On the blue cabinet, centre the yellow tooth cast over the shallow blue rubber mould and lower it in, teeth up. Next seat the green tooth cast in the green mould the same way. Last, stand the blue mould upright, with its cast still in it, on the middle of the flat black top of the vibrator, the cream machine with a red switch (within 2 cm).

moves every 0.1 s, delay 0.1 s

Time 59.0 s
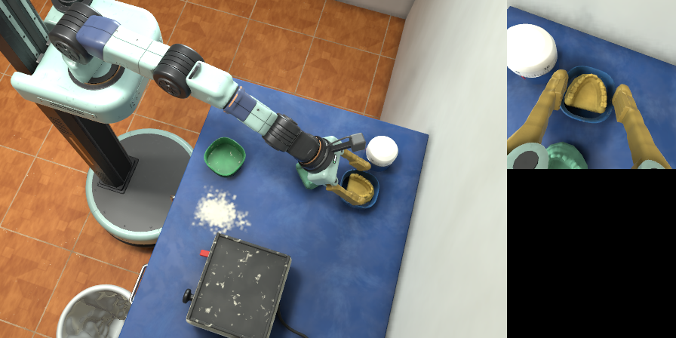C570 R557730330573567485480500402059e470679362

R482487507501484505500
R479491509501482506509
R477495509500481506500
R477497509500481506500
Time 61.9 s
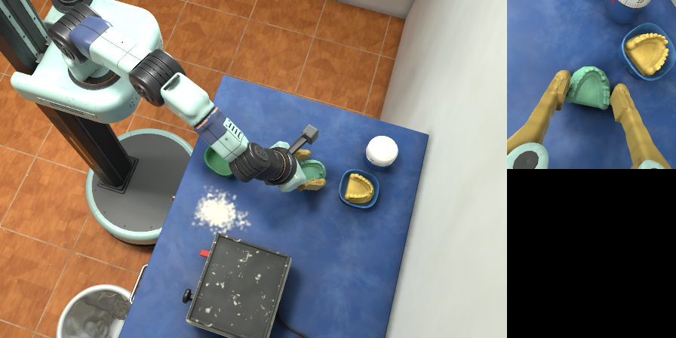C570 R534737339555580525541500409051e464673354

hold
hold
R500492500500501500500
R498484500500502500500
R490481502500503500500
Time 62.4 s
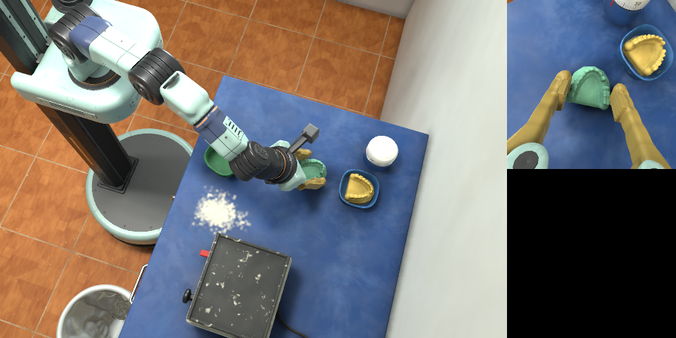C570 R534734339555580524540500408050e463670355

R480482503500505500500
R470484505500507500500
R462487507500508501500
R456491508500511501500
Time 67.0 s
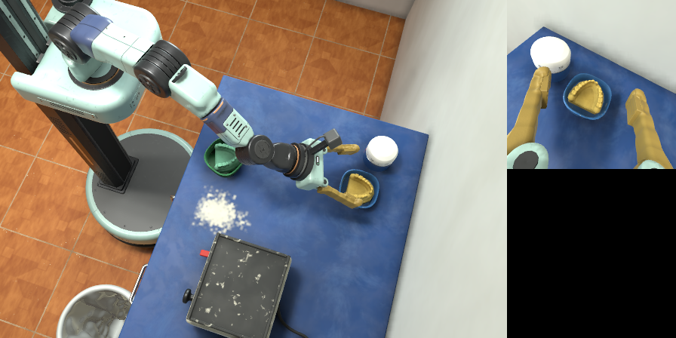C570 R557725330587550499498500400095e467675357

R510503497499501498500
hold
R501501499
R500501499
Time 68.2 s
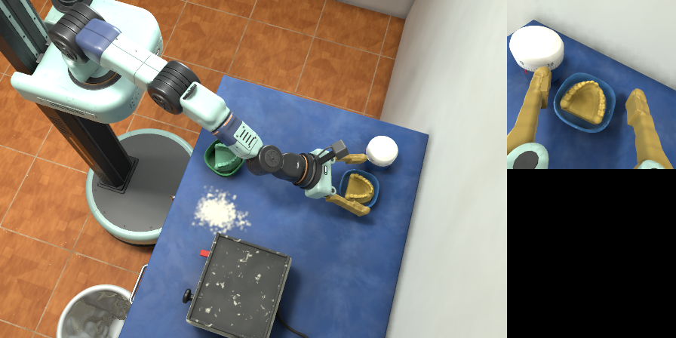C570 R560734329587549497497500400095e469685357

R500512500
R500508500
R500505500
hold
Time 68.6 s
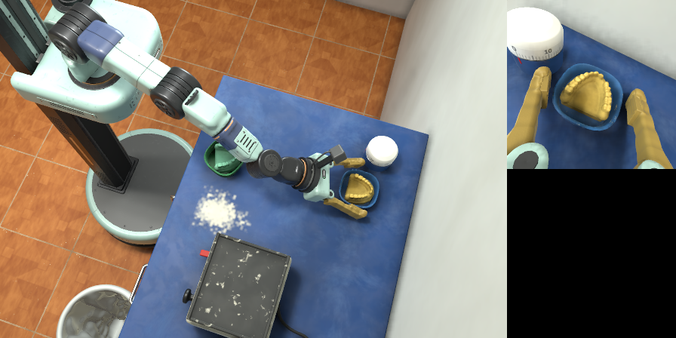C570 R560739329587548497497500400095e469691357

hold
R499499500500500500482
hold
hold
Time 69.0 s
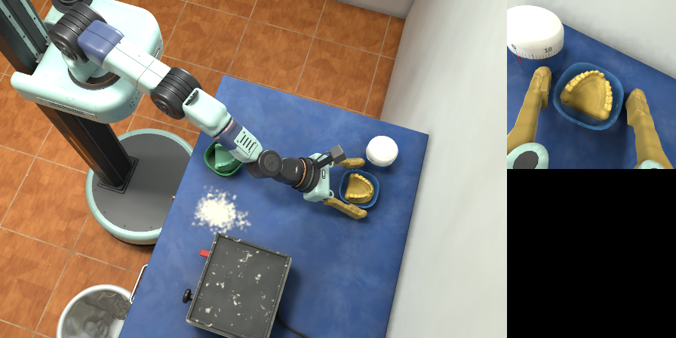C570 R560739329587549497497500400095e469690357

hold
hold
hold
hold
R500500500500500500495
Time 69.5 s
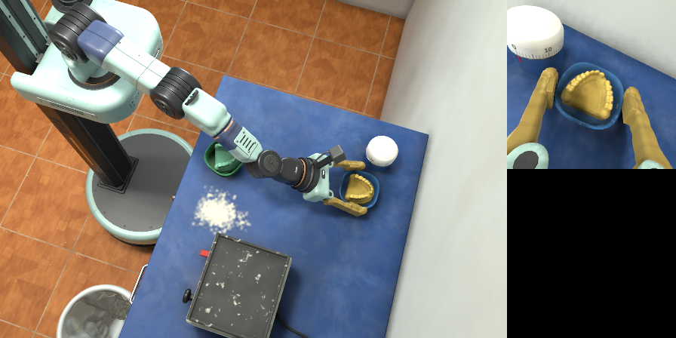C570 R560739329587548497497500400081e469690357

hold
hold
R500493500
R499484499
R494474495500501500500
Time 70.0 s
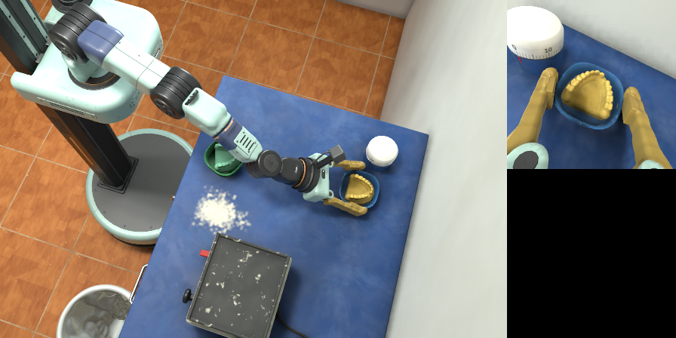C570 R560737329587548497497500400081e469687357

R488467489500502500500
R479464482500504500500
R471465475501506500500
R466469470500508500500
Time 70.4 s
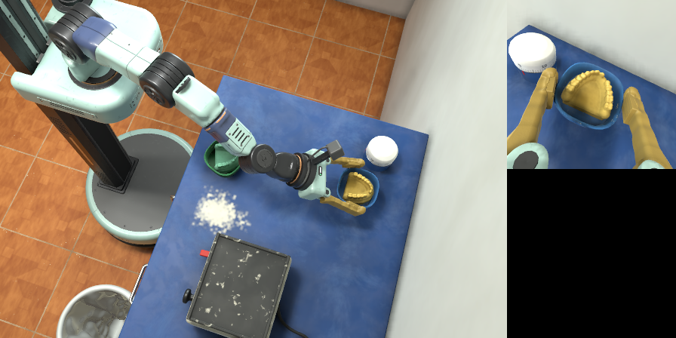C570 R553723324587549493492500400081e464671355

R463473468500509500500
R462477466500510500500
R461481465500510500500
R460484464500510500500
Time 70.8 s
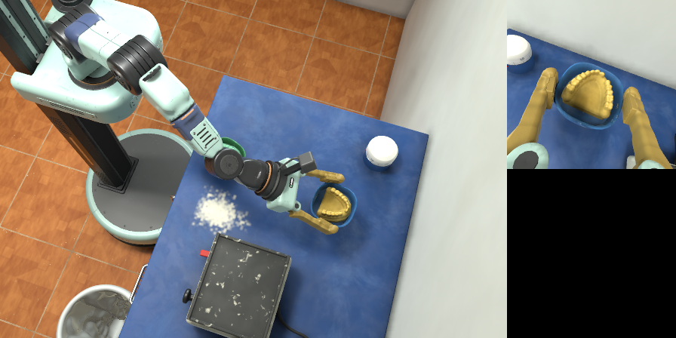C570 R540713312586548483481500402081e456662354

R459486463500511500500
R458488463500512500500
R458491463500512500500
R458494462500512501500
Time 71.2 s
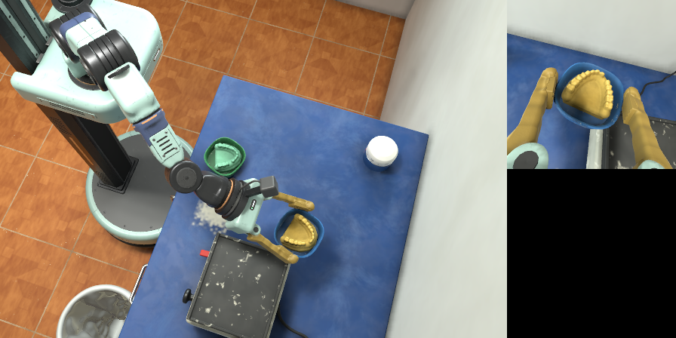C570 R520707295582548469464500407081e446655351

R459497463500512501500
R464499467499510500500
R470502473499509500500
R479503481500507500500
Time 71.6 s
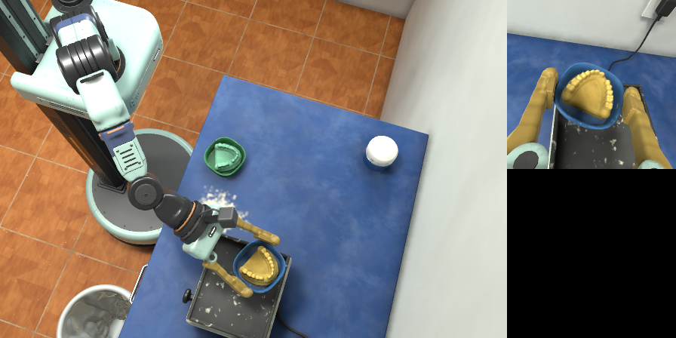C570 R506705282577548458452500412081e441655348

R486503488500504500500
R493502494
hold
R500500500
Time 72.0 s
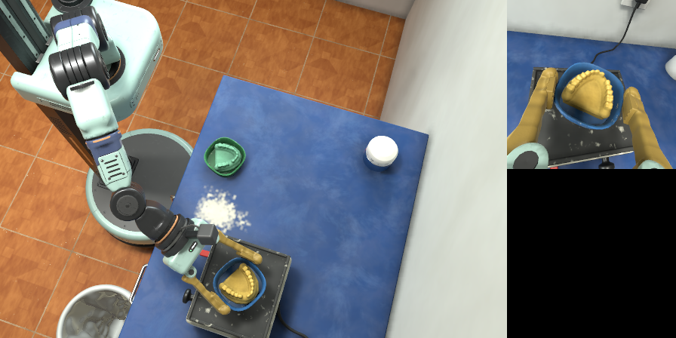C570 R499707276574548453447500416081e439656346

hold
R500501501
R500506501
R500511501
R500514501
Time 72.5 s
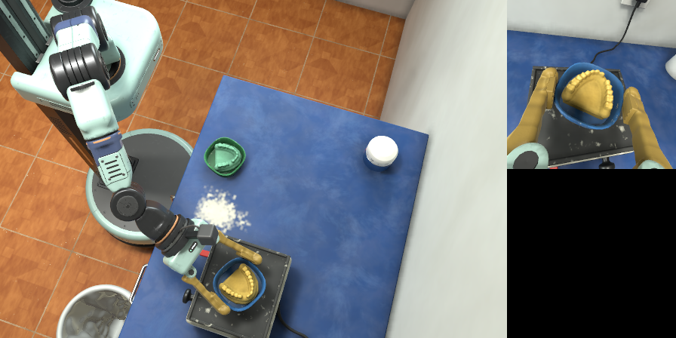C570 R499708276574548453446500416081e439657346

R500513501
R500510500
R500508500500501500514
hold
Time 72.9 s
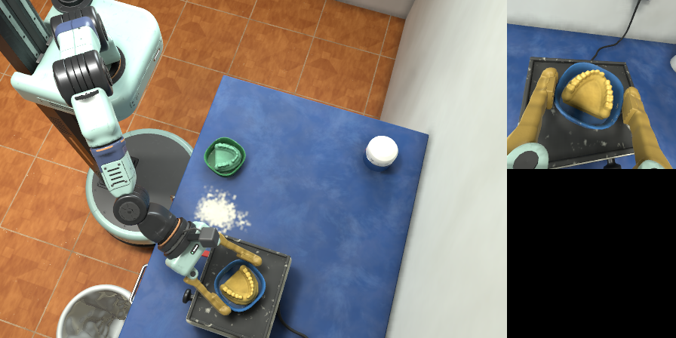C570 R499714276574548453446500416081e440659344

hold
hold
hold
hold
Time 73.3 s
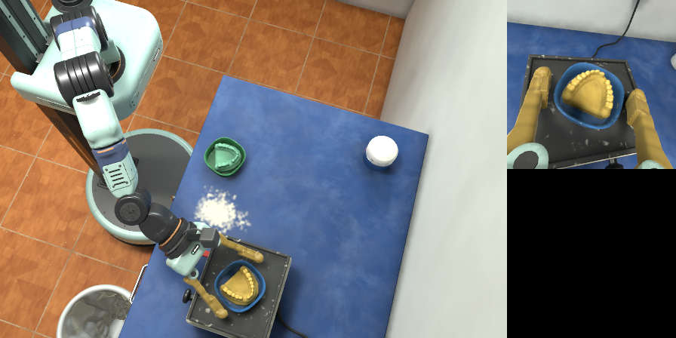C570 R499714276574548452446500416095e440659344

R499494501
R498488501500500500505
R496480502
R493473504
R487470509
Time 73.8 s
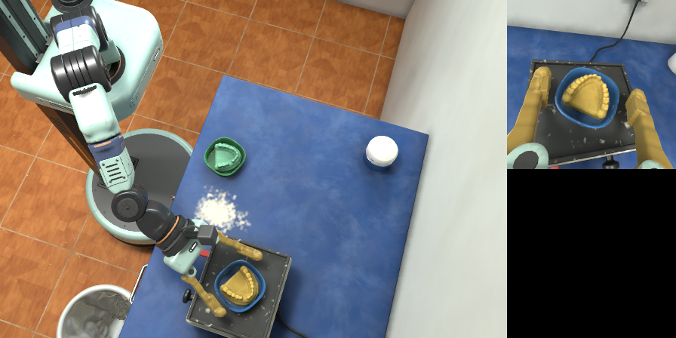C570 R498708277574548452446500416095e438654348

R480471513
R479477514
R481483513
R486489510
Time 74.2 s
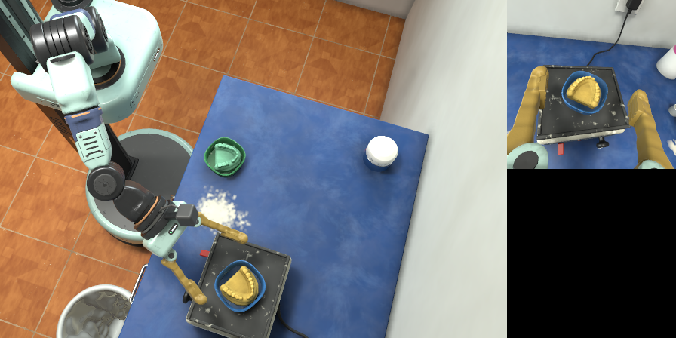C570 R490697282574548452445500416100e432646355

R490494506
R495498503
hold
hold
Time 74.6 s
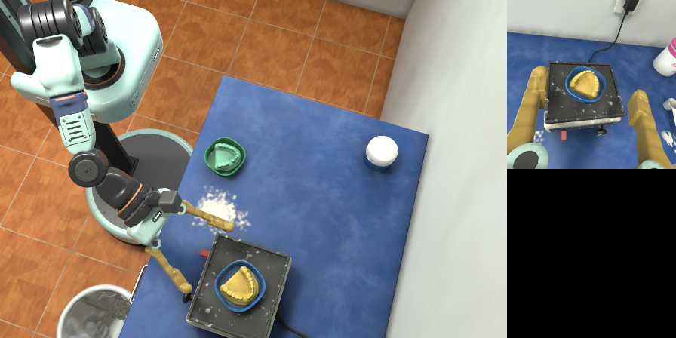C570 R486694284574548452446500416100e431644357

hold
hold
hold
hold
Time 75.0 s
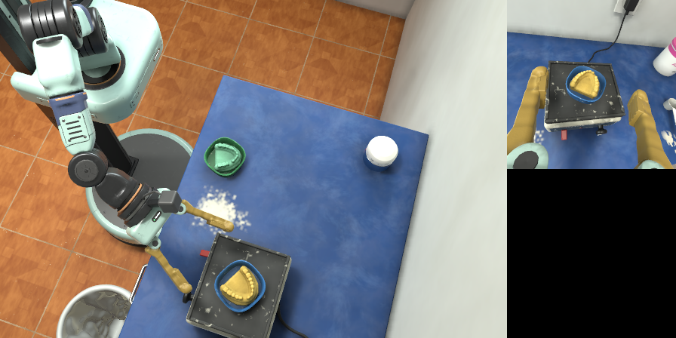C570 R486694284574548452446500416100e431644357

hold
hold
hold
hold
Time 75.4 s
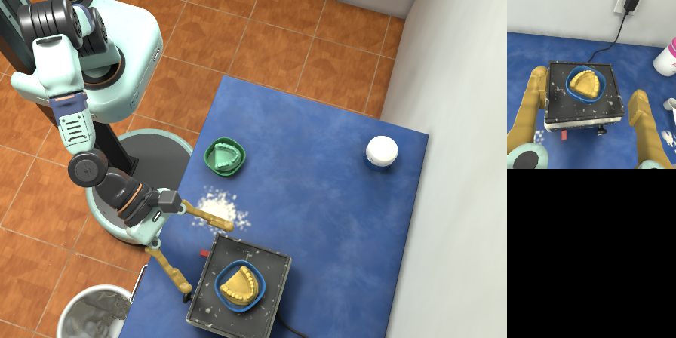C570 R486694284574548453446500416100e431644357

done
